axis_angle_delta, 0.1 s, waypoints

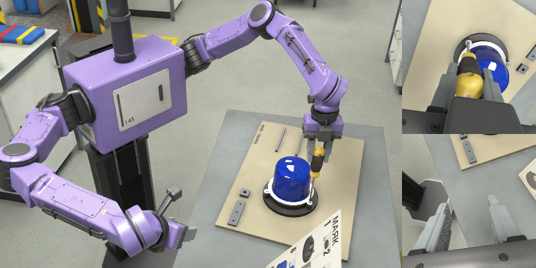R 560 -200 1081, -24 67 -71, 94 34 0, 50. L 607 236 1078, 5 -5 -100, -70 -72 0, 32. Base. Camera 1110 -573 1864, -62 50 -61, 64 76 -3

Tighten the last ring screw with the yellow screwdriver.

right position: 0.0 0.0 0.0; rotation: -0.71 0.61 -0.36 0.2
left position: 0.2 0.1 -0.2; rotation: 0.00 0.00 -1.00 50.4; gripper: 0.0
